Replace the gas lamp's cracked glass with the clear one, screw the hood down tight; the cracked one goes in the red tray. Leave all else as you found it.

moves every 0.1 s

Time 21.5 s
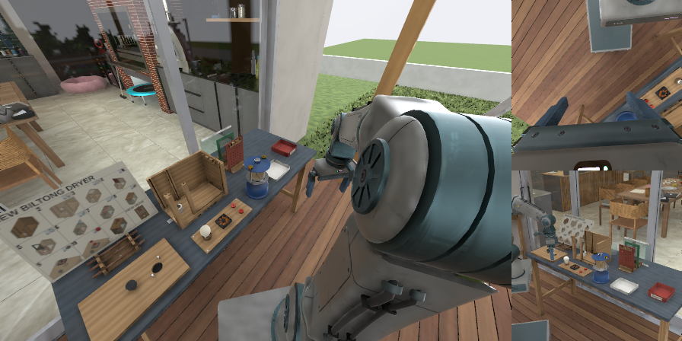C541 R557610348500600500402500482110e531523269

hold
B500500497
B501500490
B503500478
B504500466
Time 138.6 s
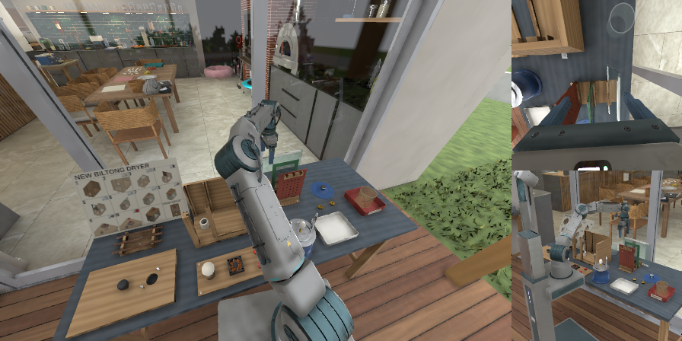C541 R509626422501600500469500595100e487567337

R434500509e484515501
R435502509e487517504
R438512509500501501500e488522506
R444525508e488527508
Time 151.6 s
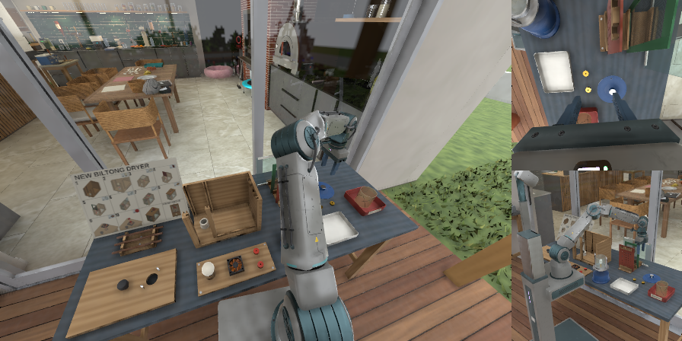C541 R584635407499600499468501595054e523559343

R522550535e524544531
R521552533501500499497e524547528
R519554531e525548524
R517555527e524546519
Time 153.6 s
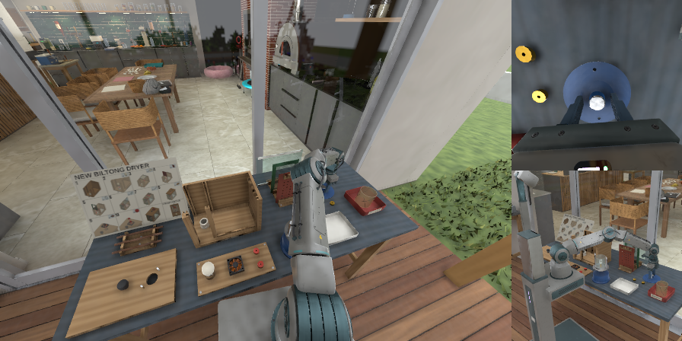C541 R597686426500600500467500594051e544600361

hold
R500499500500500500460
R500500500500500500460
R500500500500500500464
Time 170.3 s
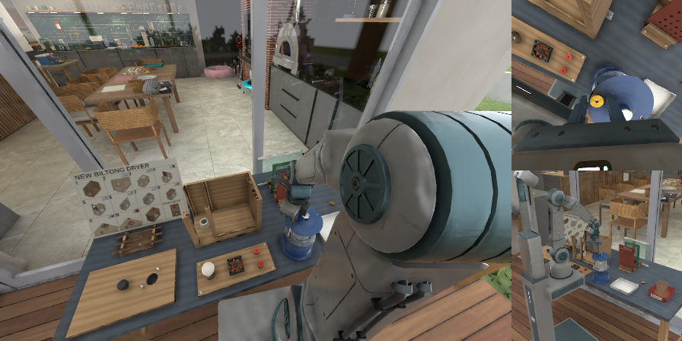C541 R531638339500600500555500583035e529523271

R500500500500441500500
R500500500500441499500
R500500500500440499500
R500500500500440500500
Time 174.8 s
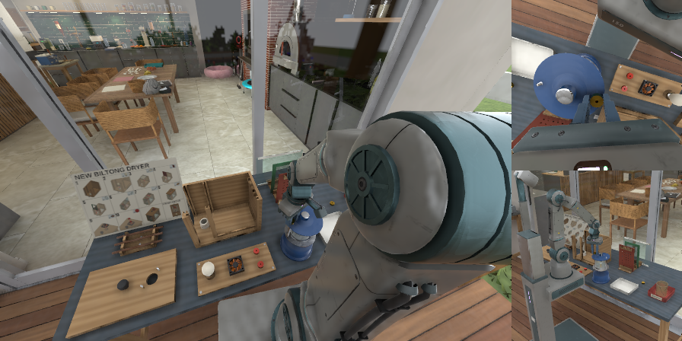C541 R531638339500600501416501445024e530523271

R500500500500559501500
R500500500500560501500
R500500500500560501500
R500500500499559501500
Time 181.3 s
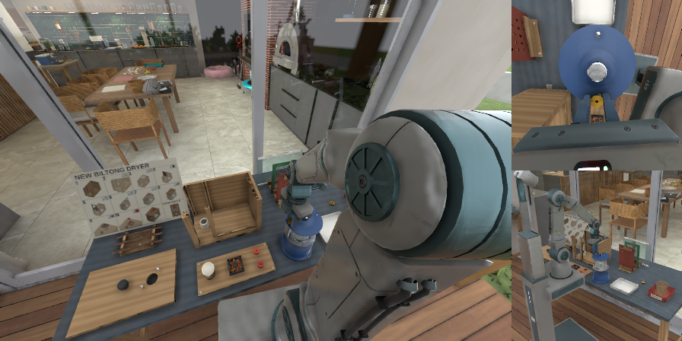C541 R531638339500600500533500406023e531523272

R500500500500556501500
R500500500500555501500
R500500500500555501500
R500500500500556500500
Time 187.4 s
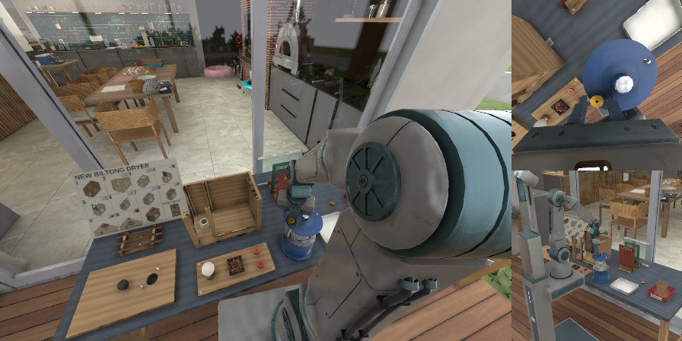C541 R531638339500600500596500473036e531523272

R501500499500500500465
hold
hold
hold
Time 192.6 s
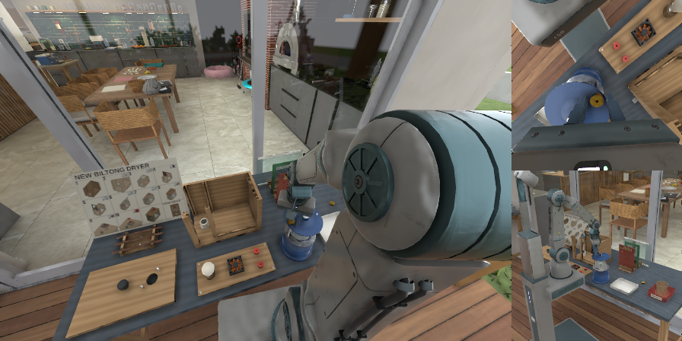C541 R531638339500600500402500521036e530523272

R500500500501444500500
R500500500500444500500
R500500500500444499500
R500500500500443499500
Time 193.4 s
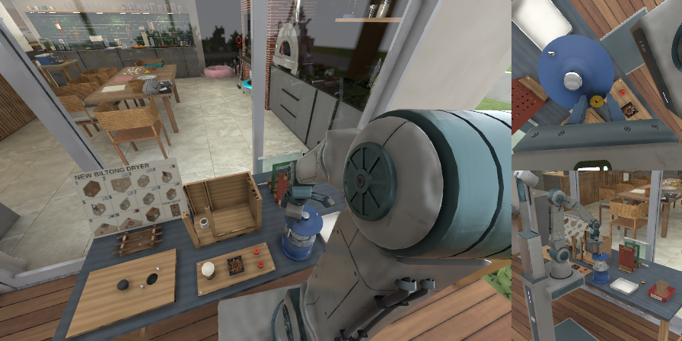C541 R531638339500600500476500403036e531523272

R500500500500486500500
hold
hold
hold
R500500500500500500465
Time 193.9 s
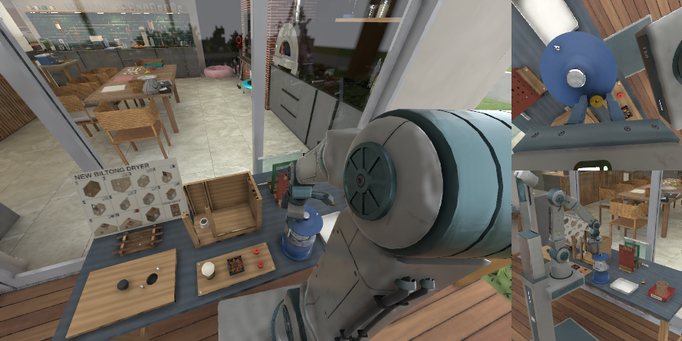C541 R531638339500600500481500402036e531523272

hold
hold
hold
R500500500500503500500
R500500500500520500500
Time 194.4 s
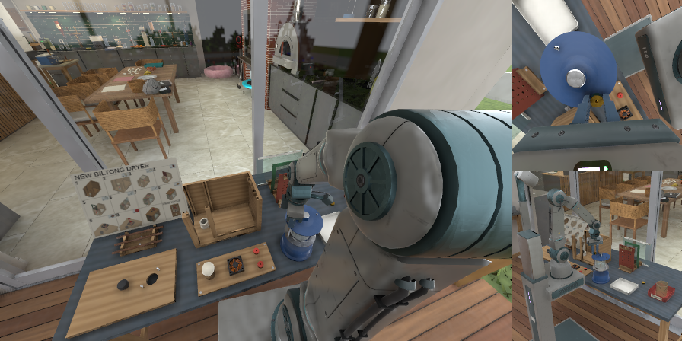C541 R531638339500600500480500402024e531523272

R500500500500539500500
R500500500500550500500
R500500500500552500500
R500500500500552501500
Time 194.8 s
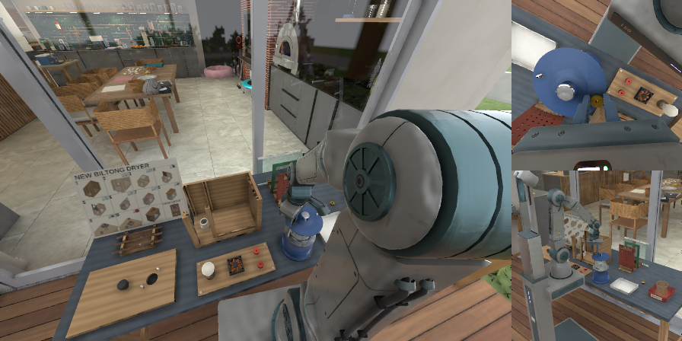C541 R531638339500600500427500432024e530523272

R500500500500552501500
R500500500500552501500
R500500500500552500500
R500500500499552501500
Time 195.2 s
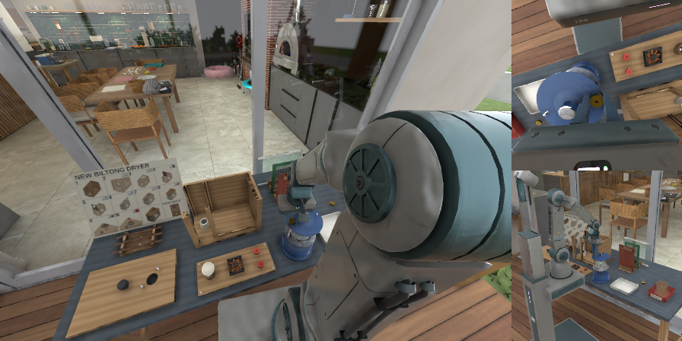C541 R531638339500600501400500498024e530523271

R500500500500552501500
R500500500500552501500
R500500500500552501500
R500500500500552501500
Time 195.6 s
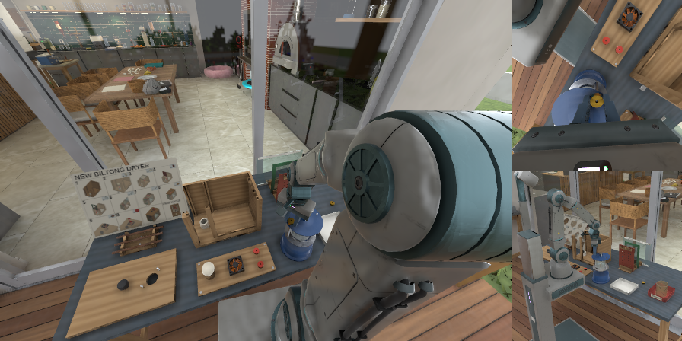C541 R531638339500600501425500566024e530523272

R501500500500551501500
R501500500500548501500
R500500500500545501500
R500500500500543500500
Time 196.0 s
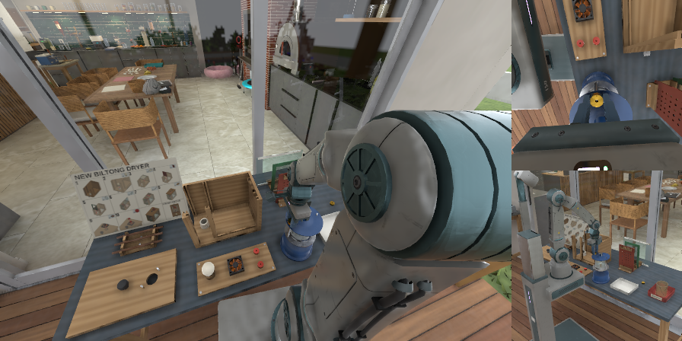C541 R531638339500600501483499599023e530523272

R500500500500540500500
R500501500500526500500
R500501500500511500500
R500501500500503500500
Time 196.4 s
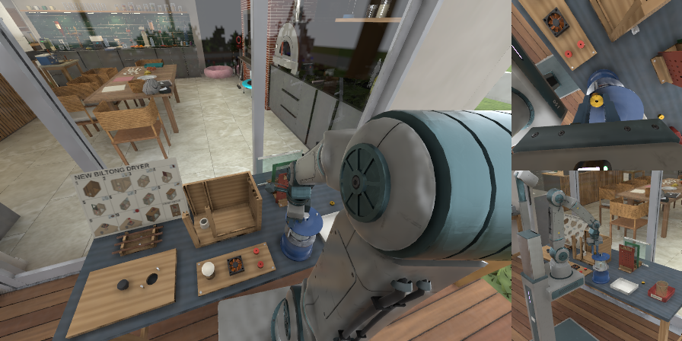C541 R531638339501600501520499598023e530523272

hold
R500500500500503501500
R500500500500514501500
R500500500500524500500
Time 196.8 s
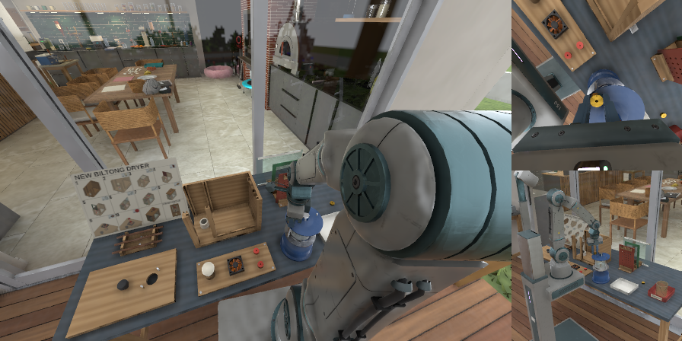C541 R531638339500600501527499596023e530523272

R500500500500520500500
hold
hold
hold
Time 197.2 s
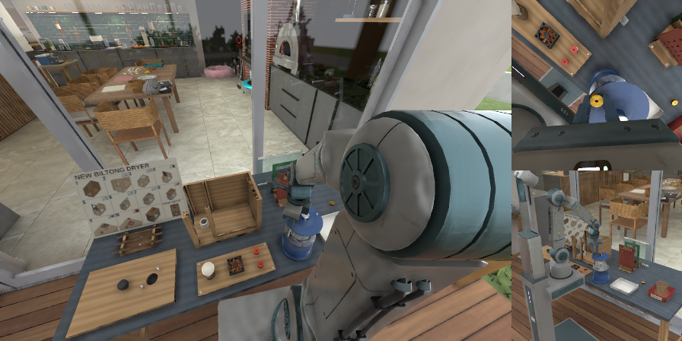C541 R531638339500600500542499591023e530523272

R500501500500516500500
R500501500500530500500
R500500500500532500500
R500500500500524500493
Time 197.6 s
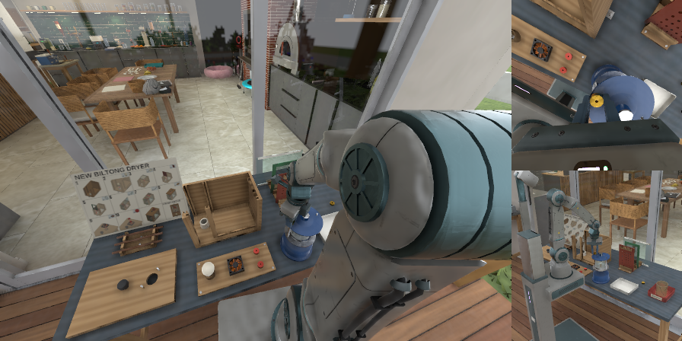C541 R531638339500600500567499575024e530523272

R500500500500513500500
hold
R500500500500502500500
hold
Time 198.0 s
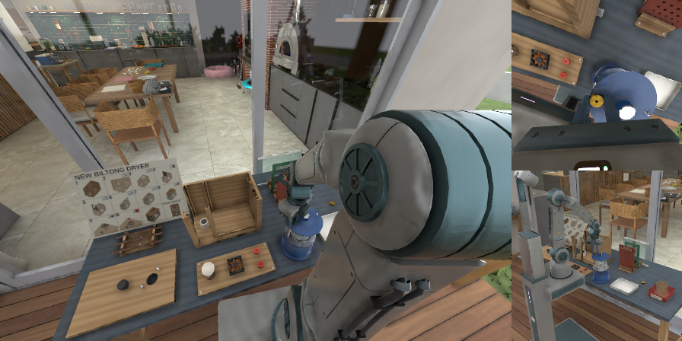C541 R531638339501600500575499566024e529523272

hold
hold
R500500500500500500514
hold
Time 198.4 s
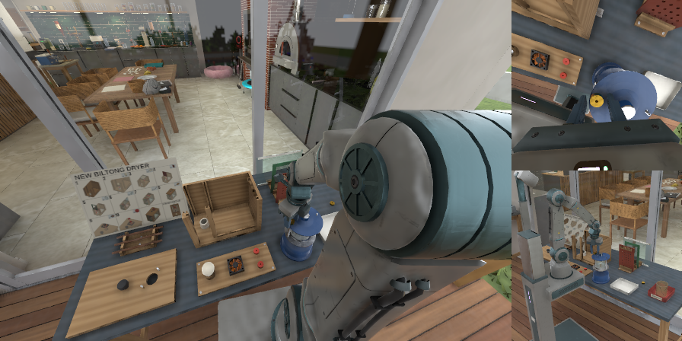C541 R531638339501600500575499566038e529523272

hold
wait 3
R501490501500498500500
R504480503500494500500
R517477515501481500500
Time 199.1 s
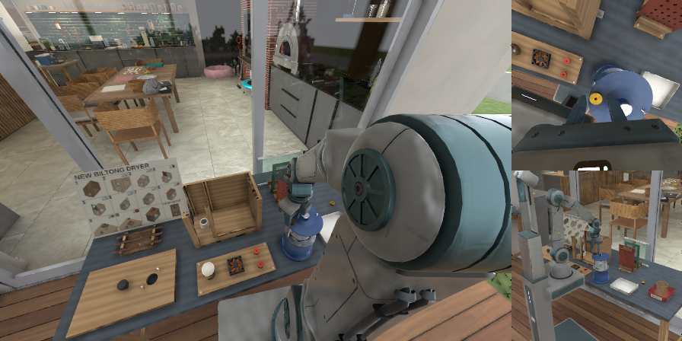C541 R532634339501600500573499569038e529523269

R533482529500468500500
R545491540500460500500
R550498544500459500503
R552501544500459499500
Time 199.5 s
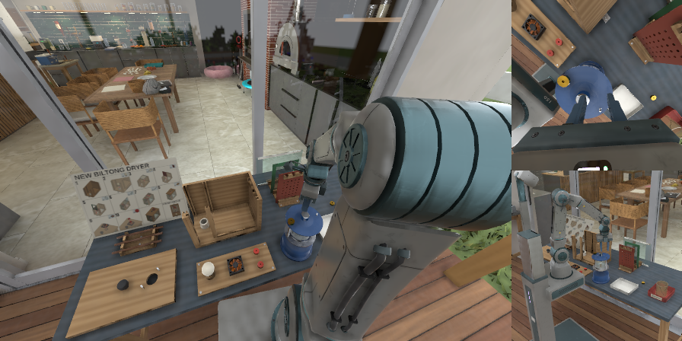C541 R548629353500600501531500595038e532523281

R552505544500459499500
R550515543501458499500
R546527540501457500500
R542538536500457500500
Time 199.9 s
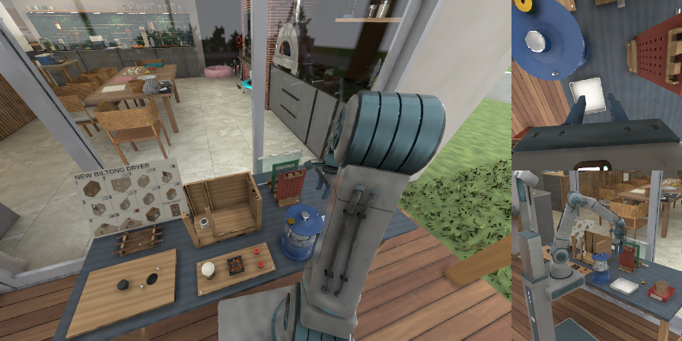C541 R568635370499600500473500596041e540529302

R538546533500458499500
R536549532501459499500
R535549532501459499500
R536549532501459500500
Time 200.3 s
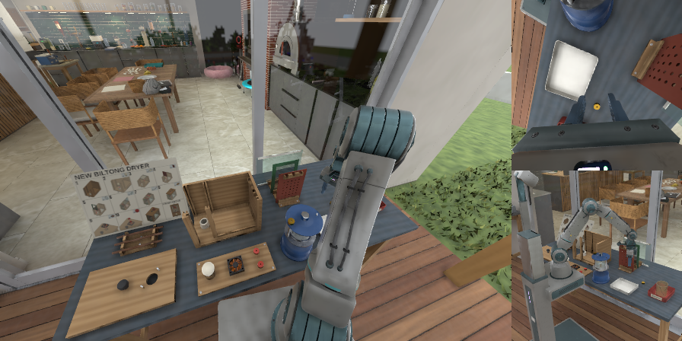C541 R584654384500600500424500565041e553542321

R535550531501460500500
R534548530501462500500
R530543528501464499500
R523533522501472499500
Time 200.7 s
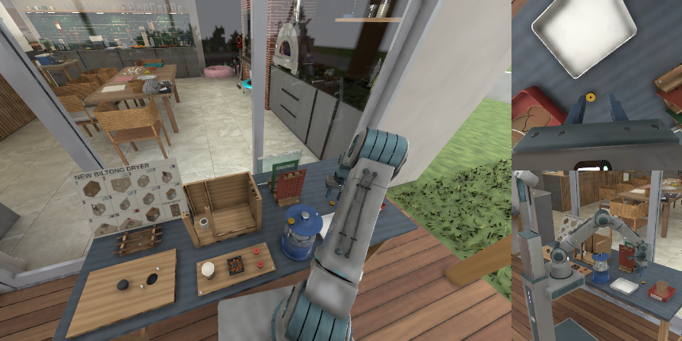C541 R598673395500600499402500517041e569560333

R515522515501481500500
R507510508501491500500
R501503503501497500500
hold
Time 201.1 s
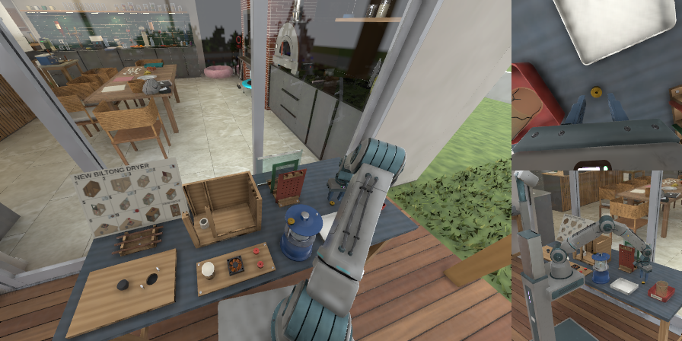C541 R602679399499600500400499500041e573567336

hold
R501509500
R501518499
R500523499
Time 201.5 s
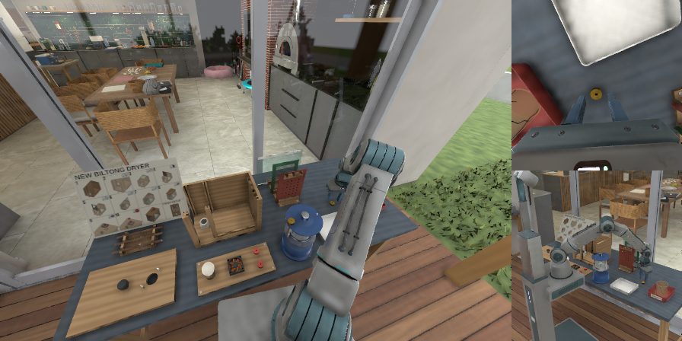C541 R602682399500600500400500500041e574569337

R499520499
R499512500
hold
hold
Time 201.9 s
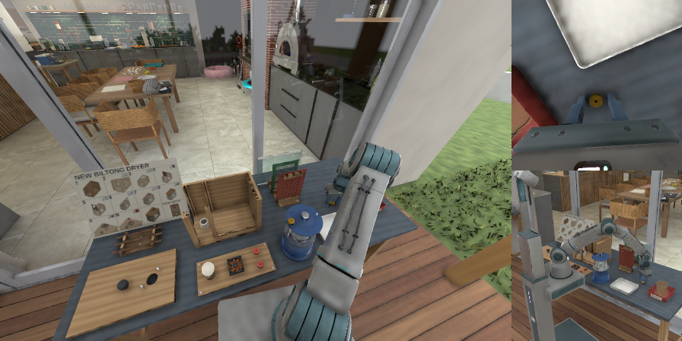C541 R602688399500600500400500500041e575572338

R500499500500500500460
hold
hold
hold
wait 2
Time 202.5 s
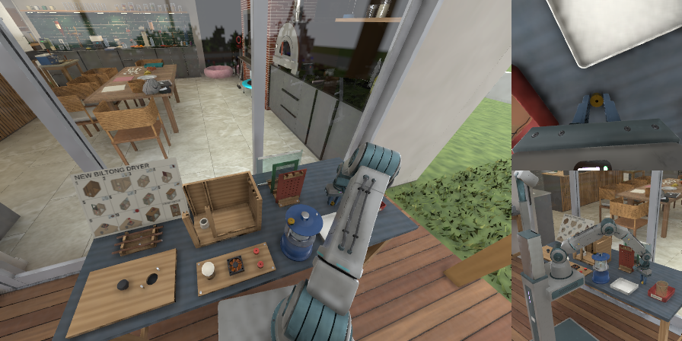C541 R602688399500600500400500500024e575572338

R500491499500495500500
R498481497500489500500
R491468490500477500500
R483461481500467500500
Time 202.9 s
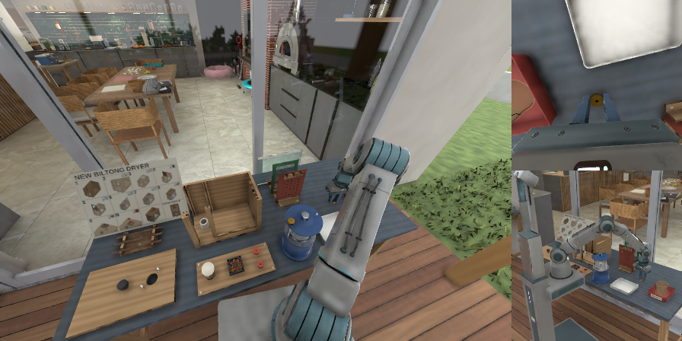C541 R600679397500600500403500478024e575567335

R475455473501459499500
R472454467500455499500
R470454466500453500500
R470454466499453500500
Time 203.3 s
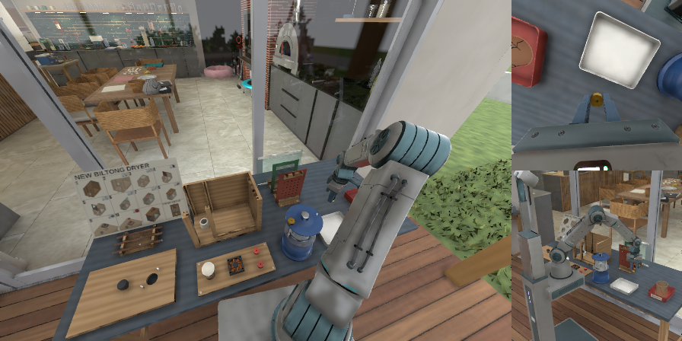C541 R588660384500600501435501424024e571549319

R470454466500453500500
R469454465500453500500
R470454466500453500500
R470454466499453500500
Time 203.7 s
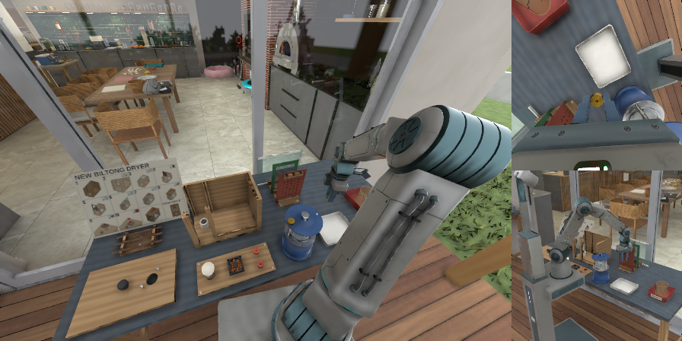C541 R576641370501600501496501400024e563535301

R469456465499453500500
R468460464500454500500
R466473462500457501500
R466486463500461501500
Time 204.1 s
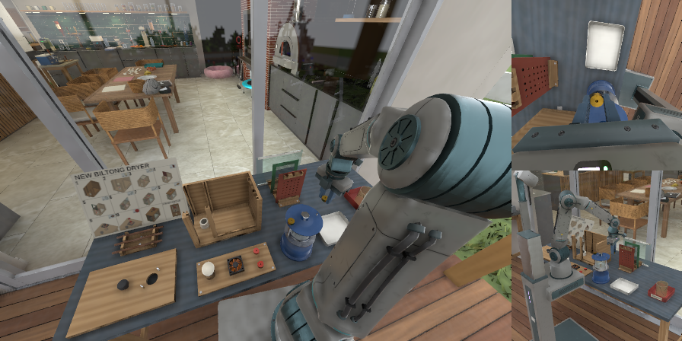C541 R563628355500600501555500417024e546525283

R474496471499470500500
R483498481500480500500
R492499491
R497499497500497501500
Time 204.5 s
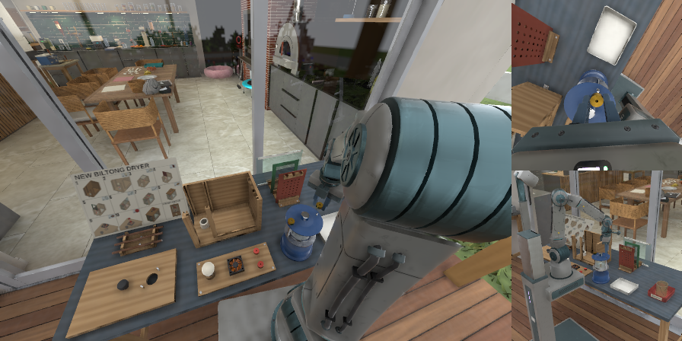C541 R556627348500600501574500433024e531523277

hold
hold
R501504499500494500500
R501507498500488500500
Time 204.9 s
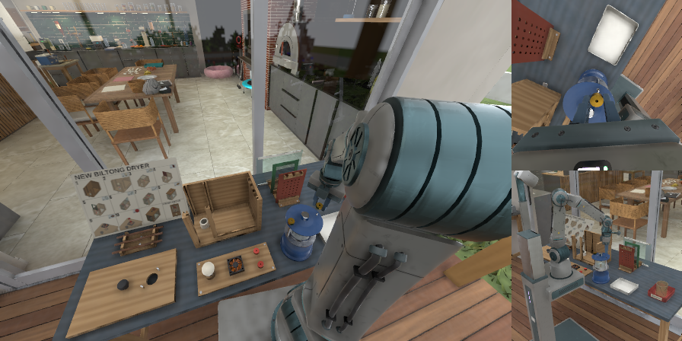C541 R556628348500600500578501437024e532523277

R501509498500484500500
R501509499500484499500
R500511499500485499500
R500512499500488500500
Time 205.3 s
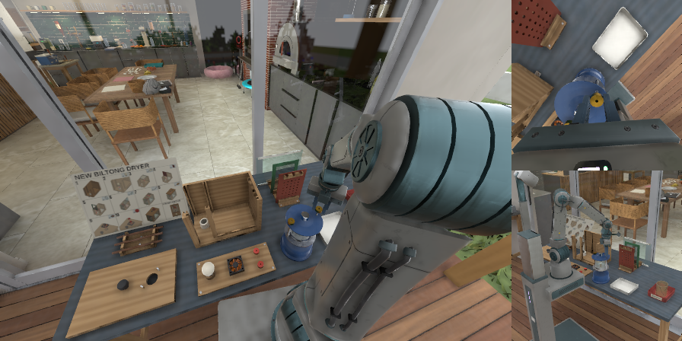C541 R557632347500600500590500455024e535523278

R500511500
R500510500501498500500
R500510500
R500509499500500500500
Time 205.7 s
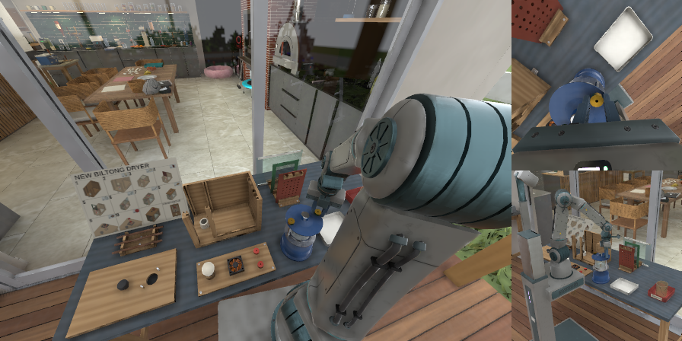C541 R557637347500600501591500459024e538524280

R500506500
hold
hold
R500502499499522500500
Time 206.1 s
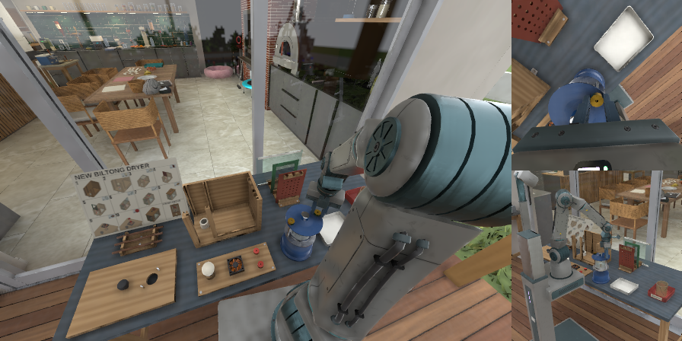C541 R557637347500600501590500457024e539524280

R500502499499544501500
R500502499499556501500
R500502499500557501500
R500502499500557501500
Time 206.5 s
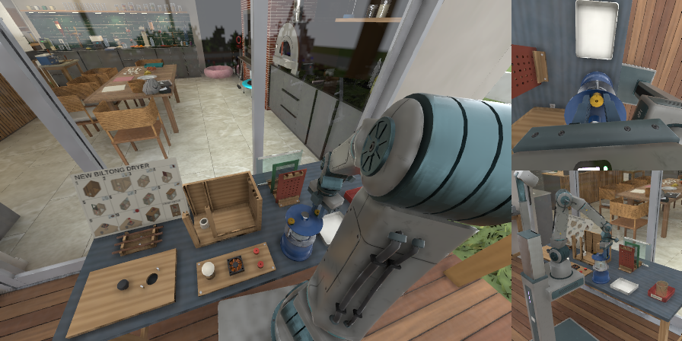C541 R557637347500600501536501407024e538524280

R500502499499557501500
R500502499499558501500
R500502499499558501500
R500502499499557501500
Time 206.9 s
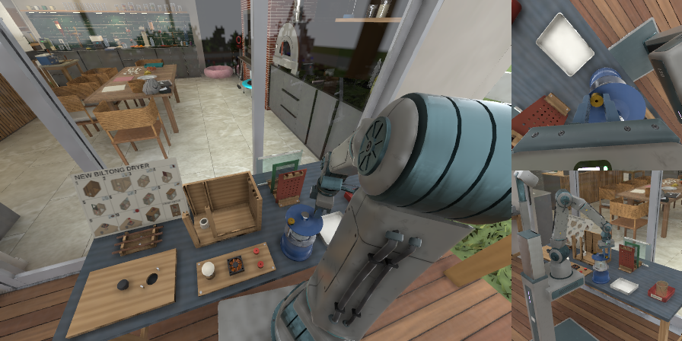C541 R557637347500600501458501409024e538524281

R500502499499557501500
R500502499499557501500
R500502499499558501500
R500502499499558501500
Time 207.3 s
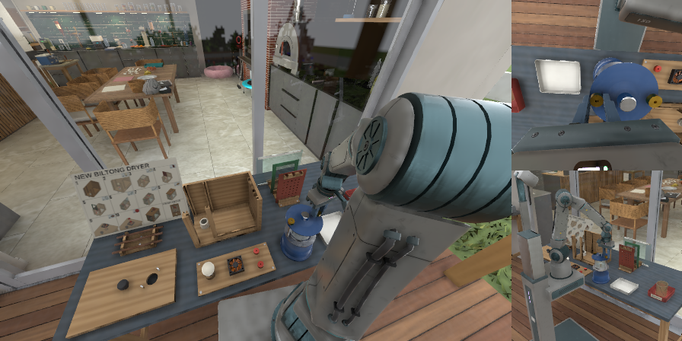C541 R557637347500600501406500466024e537524281

R500502499499557501500e504500500
R500502499499557501500
R500502499500558501500
R500501499499558501500
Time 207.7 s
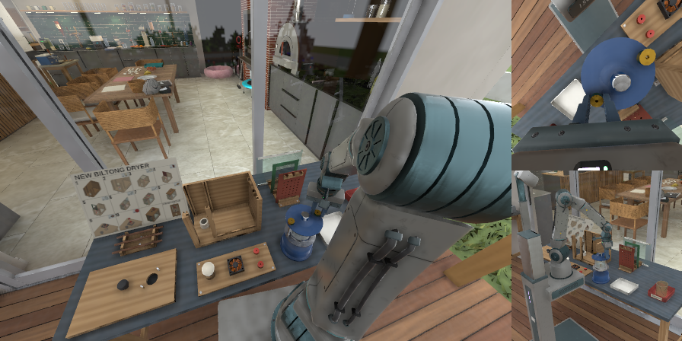C541 R557637347501600501410500544024e538524281

R500501499499557501500
R500501499500557501500
R500501499500557501500
R500501499500557501500
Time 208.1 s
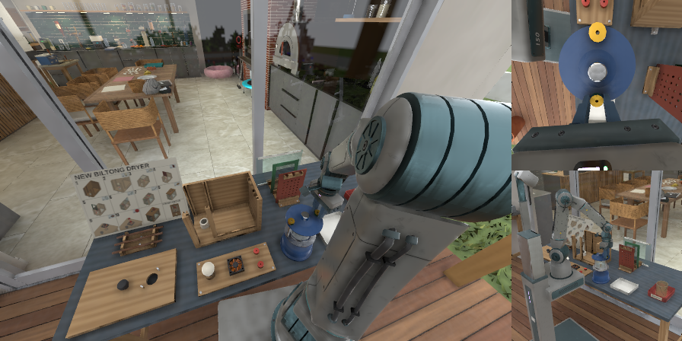C541 R557637347500600500468500595024e537524281

R500501499500557501500
R500501499500557501500
R500501499500558501500
R500501499500558501500
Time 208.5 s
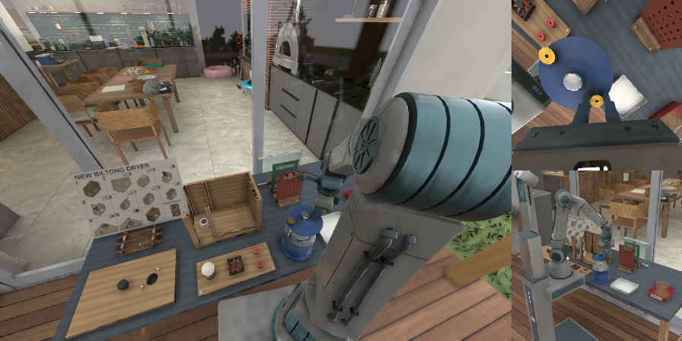C541 R557637347500600500546500589024e537524281

R500501499500557501500
R500501499500557501500
R500501499499557501500
R500501499499557501500
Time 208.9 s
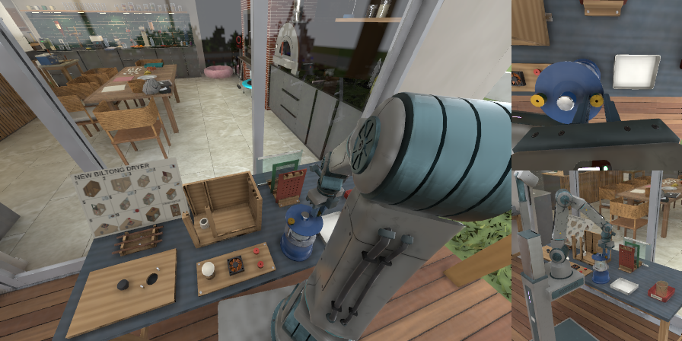C541 R557637347500600501595500530024e536524281

R500501499499554501511
R500501499499535500500
R500500500500515500500
hold
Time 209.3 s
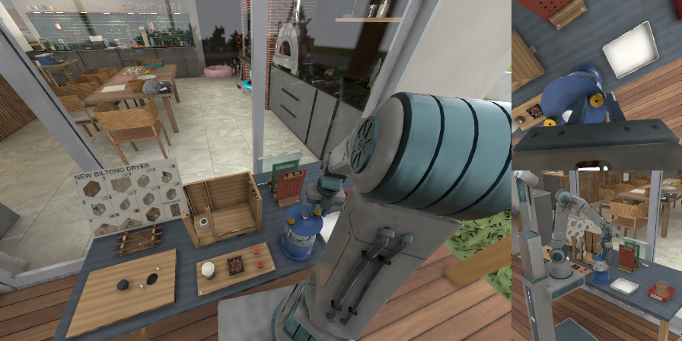C541 R557638347500600500599500489035e536524282

R500500500500496500500
R500500500500476500500
R500500501500455500500
R500500500500444500500
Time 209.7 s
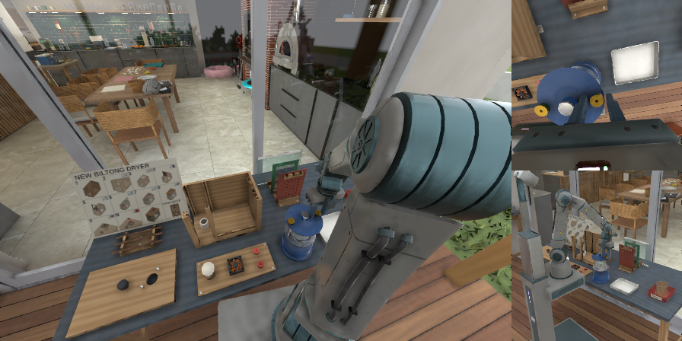C541 R557638347500600500595500530035e536524282

R500500500500441500500
R500500500500440500500e504500498
R500500500501440499500
R501500500501441499500
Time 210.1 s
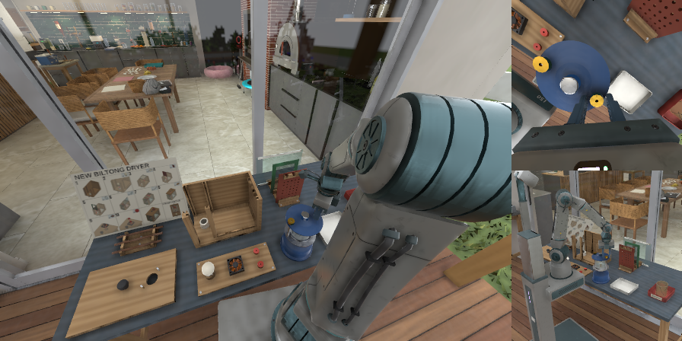C541 R557638347500600500542499591035e537524281

R499500500500441500500
R500500500500441500500
R501500500500441500500
R500500500500441499500
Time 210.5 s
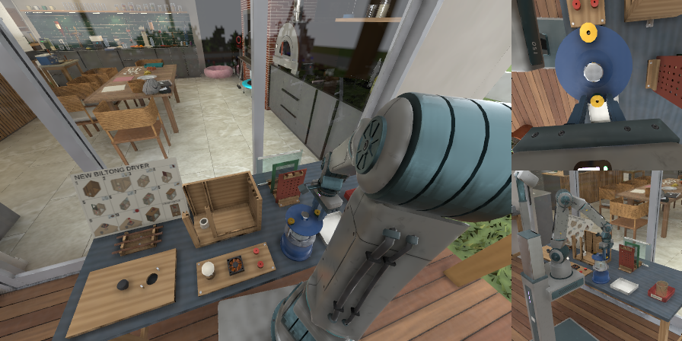C541 R557637347500600500461500592035e537524281

R500500500500440499500
R500500500500440500500
R500500499500441500500
R500500500500441500500
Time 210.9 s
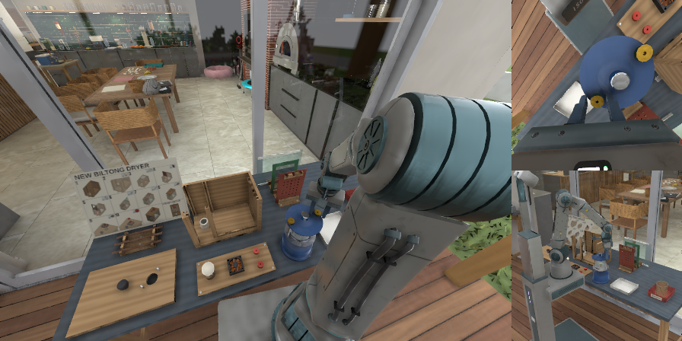C541 R557638347500600500405500533035e538524281

R500500500501440499500
R500500500501440499500
R500500500500441499500
R500500500500441500500e505500499
